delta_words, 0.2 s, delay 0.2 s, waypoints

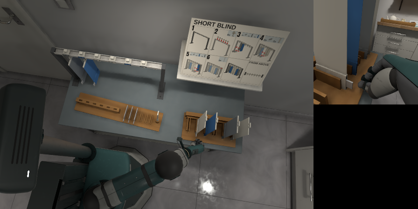R 253 1277 137, 15 83 54, 99 -8 -15, 0, tips 13 50 120, 21 46 122, 3 50 123. Base. Camera 1316, 1 96 27, 100 -1 0

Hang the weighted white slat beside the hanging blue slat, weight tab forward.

R up 19 away 1 ccw 1t504511493i500494497m501497498 B501500500
